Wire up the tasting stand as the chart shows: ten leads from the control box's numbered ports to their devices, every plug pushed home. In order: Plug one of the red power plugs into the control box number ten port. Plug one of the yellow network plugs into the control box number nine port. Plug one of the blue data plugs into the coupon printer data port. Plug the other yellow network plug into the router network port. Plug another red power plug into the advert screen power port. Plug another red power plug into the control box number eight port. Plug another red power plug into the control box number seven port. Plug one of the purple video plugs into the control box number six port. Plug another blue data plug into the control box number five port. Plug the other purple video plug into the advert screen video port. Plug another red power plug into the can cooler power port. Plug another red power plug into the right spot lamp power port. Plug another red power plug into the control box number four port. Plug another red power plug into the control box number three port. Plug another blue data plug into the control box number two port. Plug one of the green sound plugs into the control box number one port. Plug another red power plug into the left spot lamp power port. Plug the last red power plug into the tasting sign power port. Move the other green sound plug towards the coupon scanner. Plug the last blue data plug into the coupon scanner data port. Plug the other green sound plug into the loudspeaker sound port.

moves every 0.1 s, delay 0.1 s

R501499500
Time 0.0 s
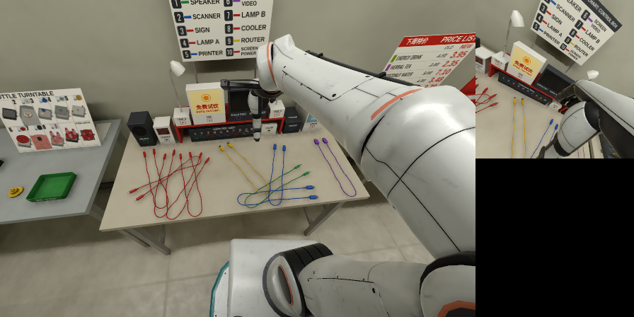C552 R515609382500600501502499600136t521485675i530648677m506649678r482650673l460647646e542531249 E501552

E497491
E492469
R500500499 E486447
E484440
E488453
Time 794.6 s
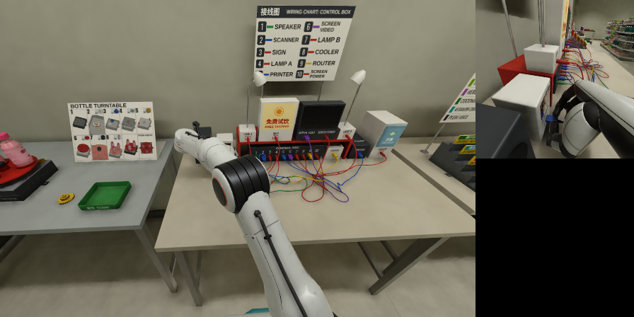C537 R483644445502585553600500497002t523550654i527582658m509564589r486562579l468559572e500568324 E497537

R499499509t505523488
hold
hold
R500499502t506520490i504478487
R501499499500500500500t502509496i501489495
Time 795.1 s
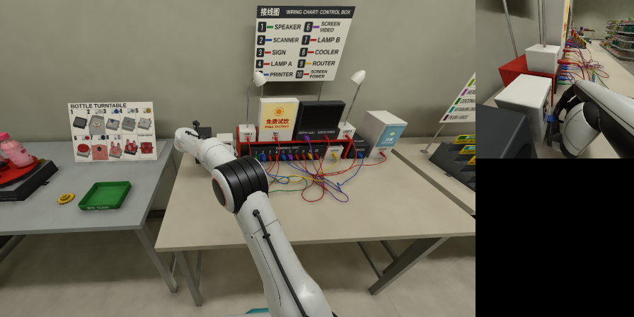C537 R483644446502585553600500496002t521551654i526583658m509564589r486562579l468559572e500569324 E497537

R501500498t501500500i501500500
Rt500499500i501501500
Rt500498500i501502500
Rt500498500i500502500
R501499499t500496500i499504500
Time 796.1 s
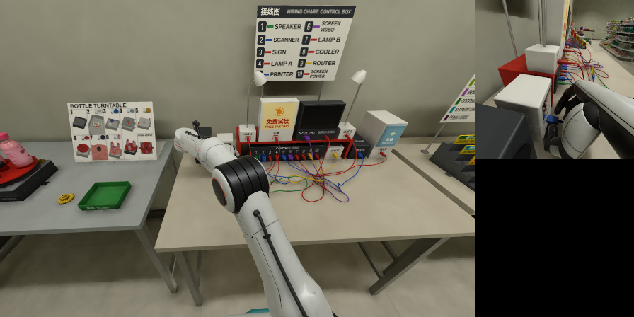C537 R483644446502585553600500496014t523542655i525592657m509561599r486559585l469557577e500568323 E497537

R501486488t500502500i500498500m500500504r500499505
R502485483500497500500t500502499i500497499m500500501r500500501
R503488479500494500500t501507497i501492496m500500497r500501497l500501497
R503489477500494501500t502513495i503487494m500499495r500500496l501501496
R503489477499494501500t500497501i500501501m500501502r500500501l500500501
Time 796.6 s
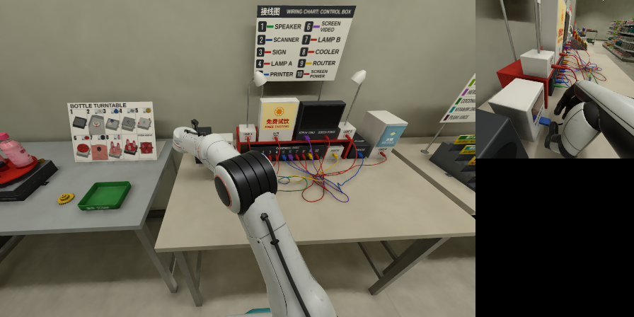C537 R483639439500585553600500501005t525548653i525587655m509561604r486557593l470556583e503560317 E497537

R501491476498495499500m500500503l500500502
R499493475498496498500t499491504
R499494473498490498500i499502501m500500501l501499501
R501493472497483499500
R504492470497480500500
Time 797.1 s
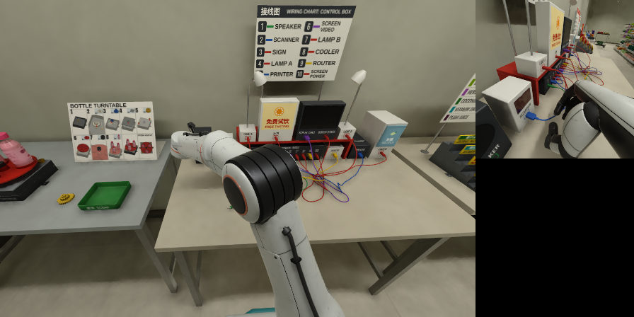C537 R483635426494586551599498514008t525546655i525588656m509561605r486557593l470556584e509549304 E497537

R505492469498479500500
R507492468499478500500
R508492468500479501500
R509492468501483502500
R508493470501487502500
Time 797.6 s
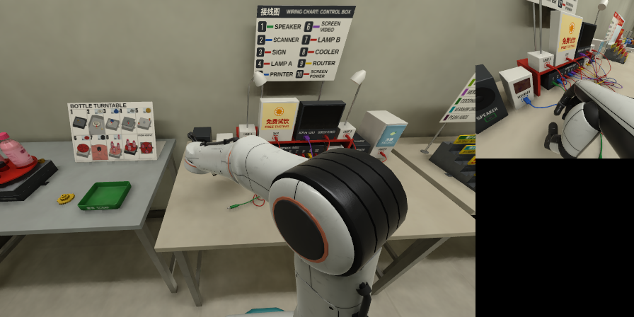C537 R484632409476587543586498552008t525546655i525588656m509561605r486557594l470555584e525537282 E497537

R505495481500493501500
hold
R500500500499500500500
hold
R502500498
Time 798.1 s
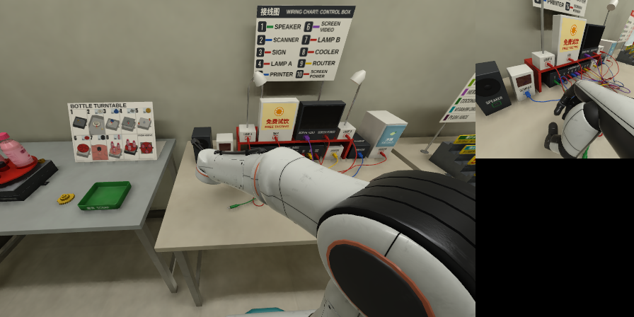C537 R485630401469586541578499562008t525546655i525588656m509561605r486557594l470555584e531535272 E497537

R505504490499499499500
R507507481499496499500
R507507481502489498500
R508506485504482498500
R508506487504478498500
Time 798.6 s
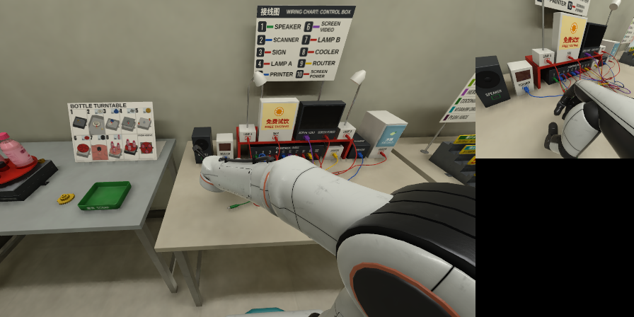C537 R487633395469587539575498566008t525546655i525588656m509561605r486557594l470555584e535534267 E497537

R508506487504478498500
R507506488504479499500
R507506489503480499500
R506505490502484500500
R505504493501487500500
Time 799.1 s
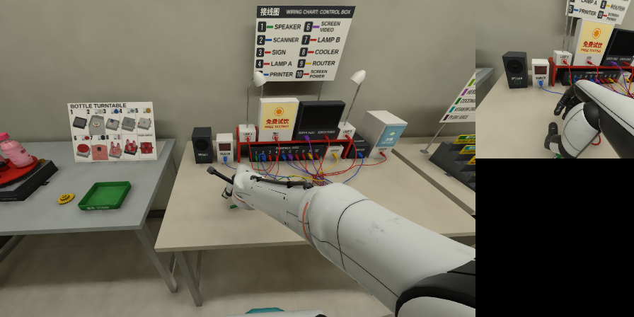C537 R490637388458586529540489591008t525546655i525588656m509561605r486557594l470555584e539535256 E497537

R505504495501488500500
R505505494500487499500
R506507492499484499500
R507508492498481500500
R507509493497480500500
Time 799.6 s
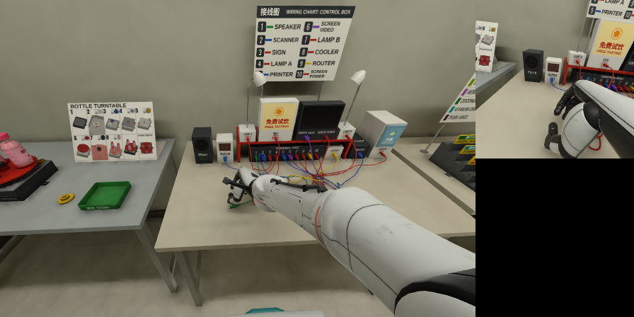C537 R492640384453587519517488598008t525546655i525588656m509561605r486557594l470555584e538535255 E497537

R507510494496479500500
R507510495495479501500
R507512494495481501500
R508514493494484501500
R507511495495490501500
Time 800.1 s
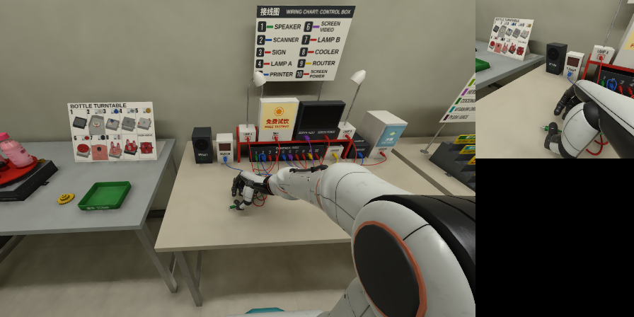C537 R496647378452587491476496597008t525546655i525588656m509561605r486557594l470555584e536535270 E497537

R503505498498496501500
hold
R500499500
hold
R499500500500501500500
R498502501
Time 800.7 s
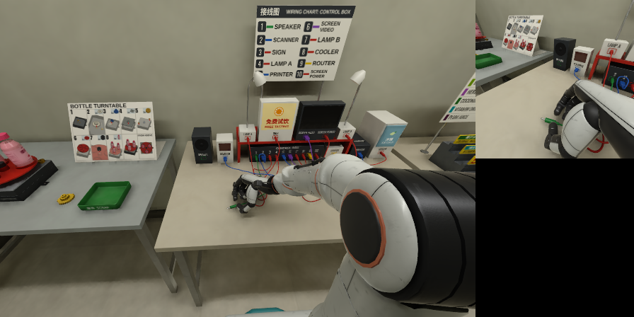C537 R497650376452586483467500594008t525546655i525588656m509561605r486557594l470555584e537535276 E497537

R497503501500501500500
R497503502500502500500
R498503501
R499504500
R500504500501500500500
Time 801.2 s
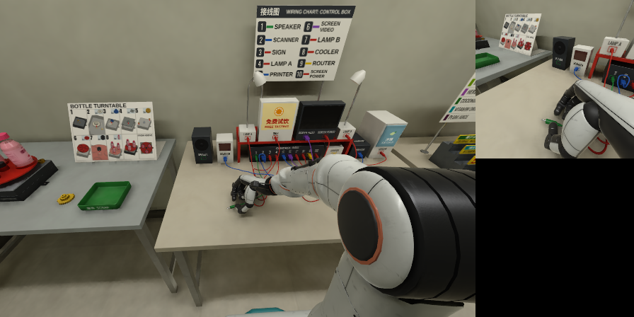C537 R496652377452586484469500595008t525546655i525588656m509561605r486557594l470555584e537535277 E497537

R501504500
R501504500
R500504500
R500504500
R501504500
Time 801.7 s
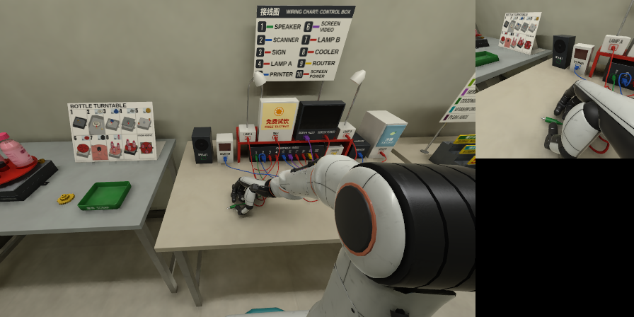C537 R496654377452586484469500595008t525546655i525588656m509561605r486557594l470555584e537536279 E497537

hold
R500499499
Rt498499500
hold
hold
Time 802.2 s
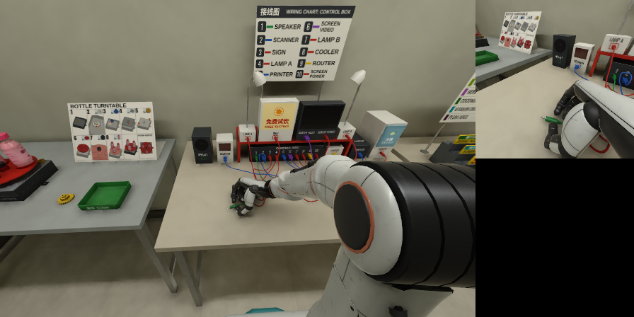C537 R496655377452586484469500595008t525546655i525588656m509561605r486557594l470555584e537536279 E497537

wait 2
Rt500505500i501495500
hold
R501500500i500495500
Rt500503500i500495500
hold
Rt500502500i501495500
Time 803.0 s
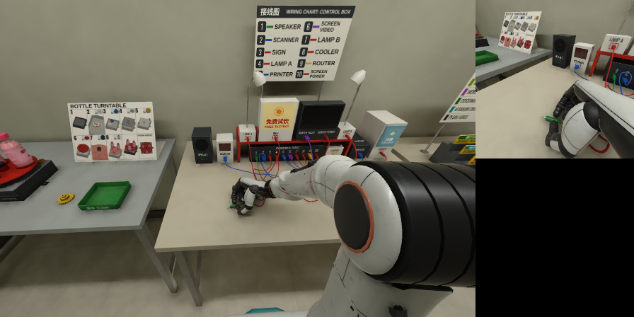C537 R496655377452586484469500595000t525550654i526582657m509561605r486557594l470555584e537536279 E497537

Rt500503500i501495500
Rt500500499i500498499
Rt500504498i501495497m500500497r500500498l500501498
Rt500507497i501493496m500499495r500500496l501500496
Rt500506498i501494497r500500496l501501496
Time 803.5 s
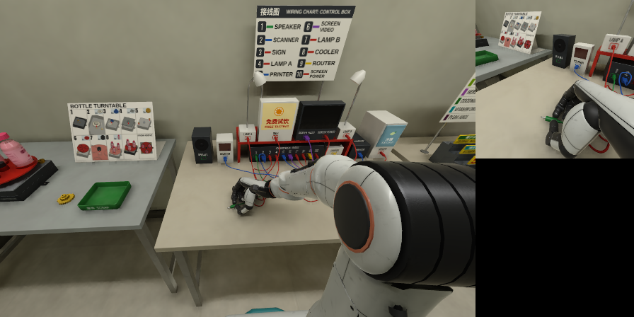C537 R496655377452586484469500595000t525551654i526579657m509561605r486557593l470555584e537536279 E497537

Rt500504499i500497499m500500495r500500496l501501496
Rm500500495r500500496l500501496
Rr500500496
Rm500500496r499501496l500501497
Rm500501497
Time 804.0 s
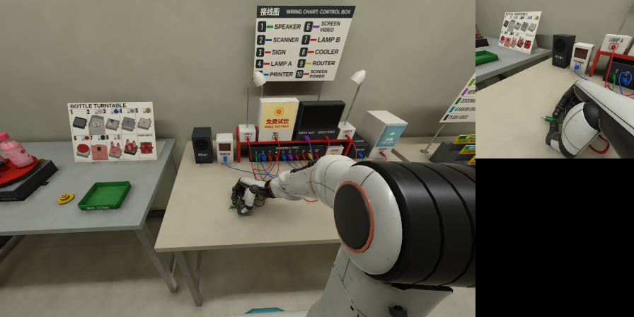C537 R496655377452586484469500595000t525552654i526578657m509561597r486557587l470557578e537536279 E497537

Rr499502498l500501498
Rm500502498r500502498
hold
hold
R501490502503502499500
R502480505505504499500
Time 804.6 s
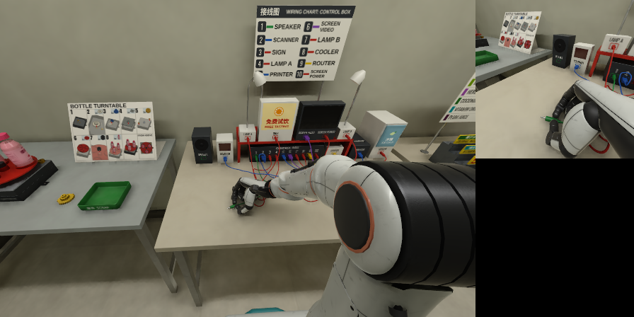C537 R496655377452586484469500595000t525552654i526578657m510563592r486559583l469558575e537536279 E497537

R502476506506507499500i501496498
R501479506507511498500
R500479506507515498500
R500480507506516498500t501505498m500500499r499501499l500501499
R500480508506516498500t501506498i501495498m500500498r499502498l500501498
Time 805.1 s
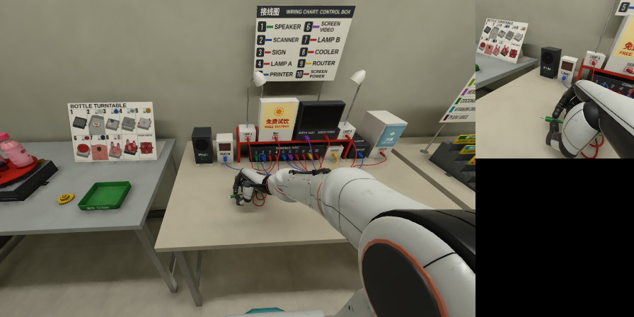C537 R496644382453588503485489598000t524552655i526578657m510563592r486559583l469558575e536534265 E497537

R499481508506517498500i501494497r500502498
R498481508505516499500t501507497i501493497m500501498r500501498
R498481509504516500500t501508496i501493496
R497481511504516500500
R496482510503515500500
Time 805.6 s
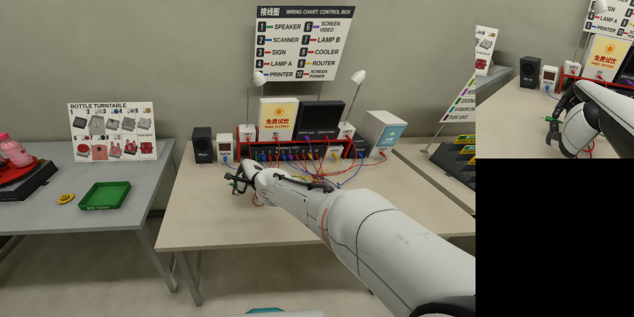C537 R496633389460587527519479596000t524552655i526578657m510564589r486561580l469559573e538535252 E497537

R495482510501515501500
R494483511500515501500
R493484512500515501500
R492483512500515502500
R492484512499515502500
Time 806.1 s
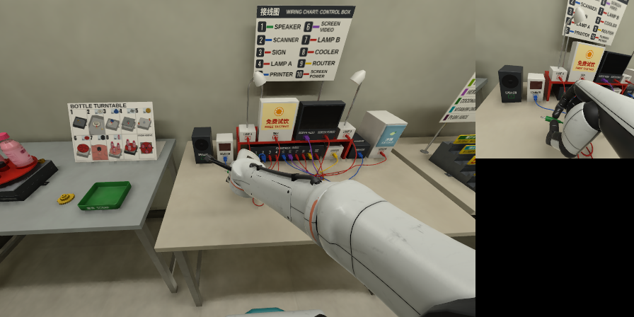C537 R494624395467586539544478587000t524552655i526578657m510564589r486561580l469559573e541535254 E497537

R491484512499516503500
R490485512498517503500
R489485513497517504500
R488486513497517505500
R489487513497517505500
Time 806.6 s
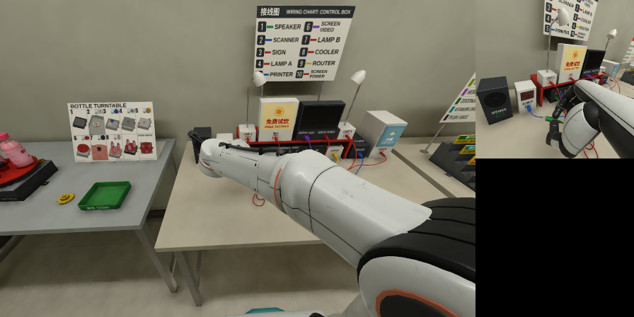C537 R489614403475585546573485567000t524552655i526578657m510564589r486561580l469559573e536534264 E497537

R489486513497517505500
R488486513497516505500
R489486513497514506500
R490488512498512506500
R494492507499507503500
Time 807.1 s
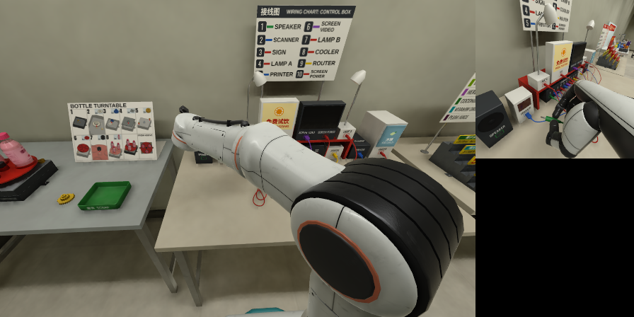C537 R483607409480585548590497543000t524552655i526578657m510564589r486561580l469559573e527536277 E497537

R498497502
hold
Rt501505498i501495498m500500499r500501499l500500499
Rt500503498i500497498m500499500l501500500
Rm500499502r500500501l501500501
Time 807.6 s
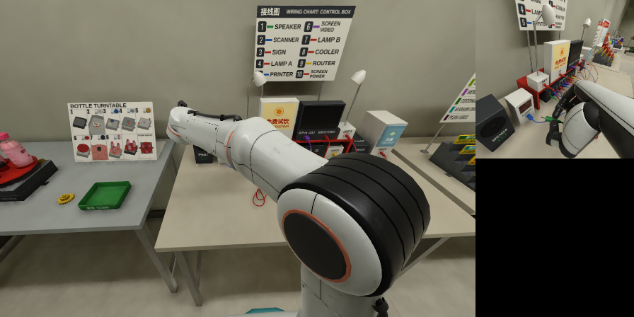C537 R481606411481585548592499539000t524552655i526578657m510564589r486561580l469559572e524537281 E497537

Rr500499502
Rm500500502l501499502
hold
R500500499
R494506499499499500500
R487513499498499499500
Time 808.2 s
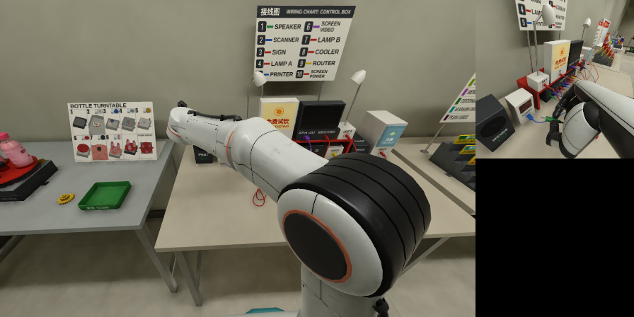C537 R481606411480585548592499539000t524552654i526578656m510563591r486560582l469558574e524537281 E497537

R482518499498500498500
R480521499498501498500
R478523499497502498500
R477525500497504498500t501504499m500500501
R477528502498505498500t501505498i501496498m499500500
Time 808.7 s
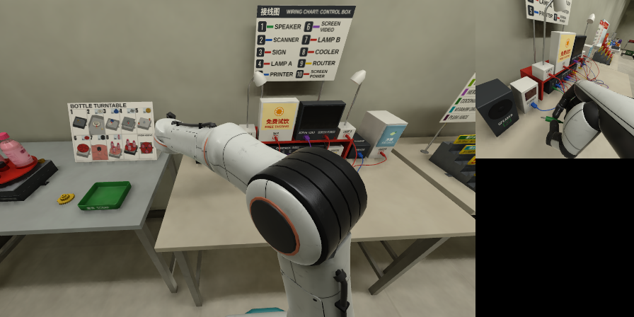C537 R470617410485588544593497538000t524552654i526578656m510563591r486560582l469558574e517540288 E497537

R479529505498506498500t501506498i501495498m500500499r500500498l500501499
R482528509499506498500i501494497m500501498
R483528512500507499500t501507497i501493497r499501498l500501499
R485528514500508500500i501493496
R488526518501508500500m500500499l500500499
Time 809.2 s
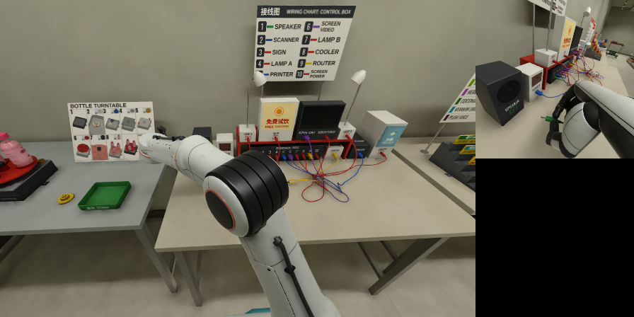C537 R460632414493590544596495527000t524552655i526578657m509564590r486561580l469559573e502550301 E497537

R492520523503509501500
R495515526504510502500t501508497r500500499
R497510526505509503500
R498508525505508504500
R499505523505507504500
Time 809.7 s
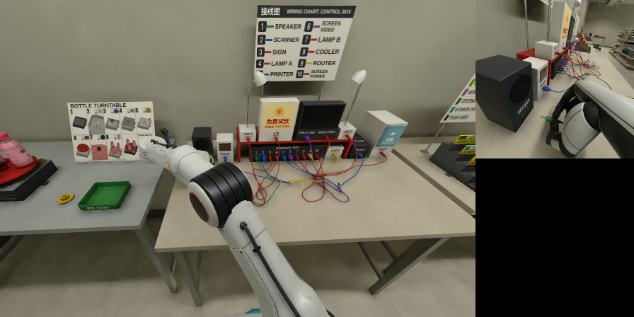C537 R456643429499587549600496507000t524552655i526578657m509564589r485561579l468559572e491566315 E497537

R500503520504505503500
R501501511
R501499503
R501498499501500501500t501506497i501494497
Rt501504498i501496498
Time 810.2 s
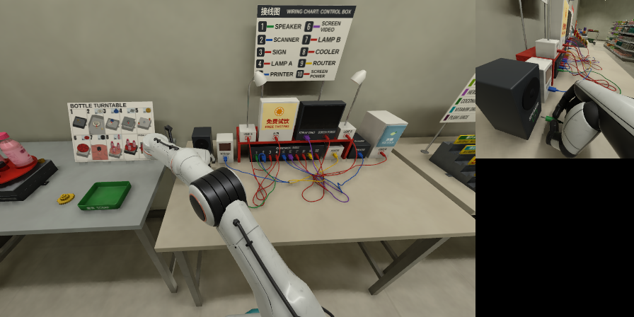C537 R455644436500585553600500501000t524552655i526578657m509564589r485561579l468559572e489575321 E497537

Rt501503498m500500501r500500501l501500501
Ri501497498m500499502l501500502
R500499500t500504498i500496498r500499502l501499502
R499499505501501499500t501506497i501495497r500500501l501500501
R499500509501503499500i501494497m500501499r500500499l501500499
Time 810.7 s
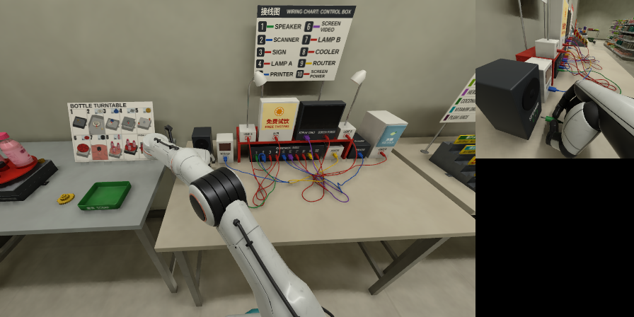C537 R455644436500585553600500500000t524552654i526578656m509563591r486560581l469558574e489574320 E497537

R499501508r500501498
R501500505t501508497i501493497
R501498504t501507497i501494497m500500499l500501499
R501498503
R500499504
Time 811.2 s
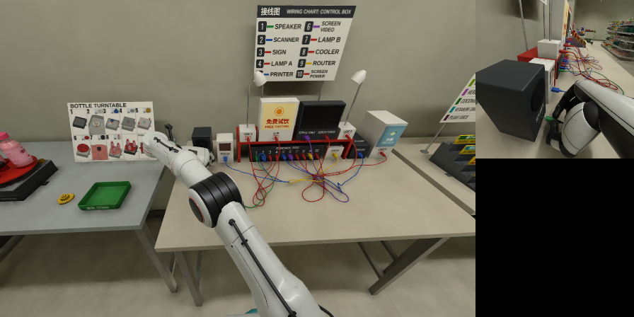C537 R455644440502584554600499498000t524552654i526578657m509564589r486561580l469559572e487581324 E497537

R501499504
hold
R501498501t501508497i501492496
Rt502509496i502491495
Rt502511495i502490494
